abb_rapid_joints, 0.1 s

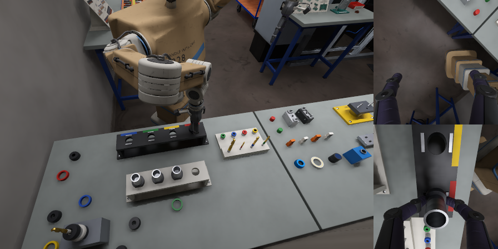R joints 112 23 -116 131 -64 3 59, 281 -186 106, 0 0 -100, -72 69 0, 31, tips 0 -24 145, 0 24 146. L joints 137 -11 107 90 84 45 -75, 368 421 333, 0 0 -100, 0 -100 0, 126, tips 0 75 146, 0 -74 147. Torso joints 546. Base. Camera 511 -571 738, -34 48 -81, 80 60 2
T_ROB_R: MoveAbsJ [112.0,22.5,-116.4,131.4,-63.8,3.2,58.9], vmax, fine, tool0;
T_ROB_R: g_MoveTo 31.2;
T_ROB_R: Set_thumb [0.0,-23.8,145.3];
T_ROB_R: Set_index [0.0,23.9,145.9];
T_ROB_L: MoveAbsJ [137.3,-10.6,107.1,90.2,83.8,45.4,-75.0], vmax, fine, tool0;
T_ROB_L: g_MoveTo 126.1;
T_ROB_L: Set_thumb [0.0,74.5,146.0];
T_ROB_L: Set_index [0.0,-74.1,146.5];
Set_torso [545.7];
Set_base [0.0,0.0,0.0];

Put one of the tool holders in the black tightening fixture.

T_ROB_R: MoveAbsJ [112.2,22.6,-116.3,131.7,-63.8,3.3,59.1], vmax, fine, tool0;
T_ROB_R: g_MoveTo 16.2;
T_ROB_R: Set_thumb [0.0,3.4,133.5];
T_ROB_R: Set_index [0.0,-14.9,126.0];
